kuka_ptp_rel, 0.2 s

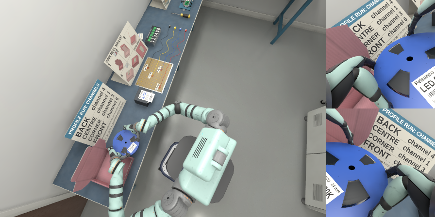R joints 56 15 -45 100 58 -106 99, 492 55 115, -3 25 -97, 99 11 0, 81, tips 8 -18 99, 14 94 101, 3 90 104. L joints 43 65 -40 119 72 -75 82, 488 200 115, -2 -23 -97, -100 6 0, 81, tips 8 17 99, 14 -92 102, 3 -91 103. Torso joints 281. Base. Camera 188 109 1175, 19 -29 -94, -85 -53 0

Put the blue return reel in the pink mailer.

R: PTP_REL {A1 -0.68, A2 0.98, A3 0.43, A4 1.33, A5 0.32, A6 0.03, A7 -0.12}
L: PTP_REL {A1 0.87, A2 -0.71, A3 -0.53, A4 0.53, A5 -0.24, A6 -1.59, A7 1.50}
SET_base({forward -6.6, left 51.2, turn_left 4.81})
